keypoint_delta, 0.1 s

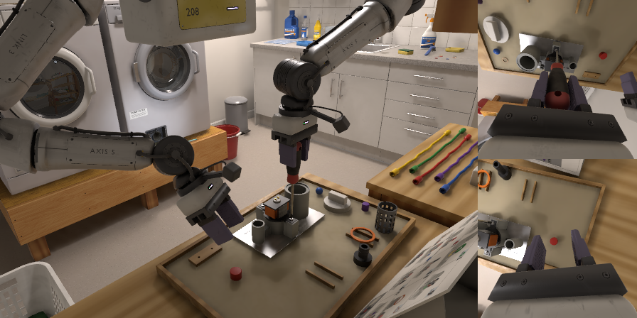R -37 407 543, 56 80 -21, -35 0 -94, 46. L 109 334 694, 0 100 0, -71 0 -70, 32. Base. Camera 570, -2 43 90, 100 4 0

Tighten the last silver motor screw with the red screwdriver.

R500500500 L501500502532501517469500482 B500500500
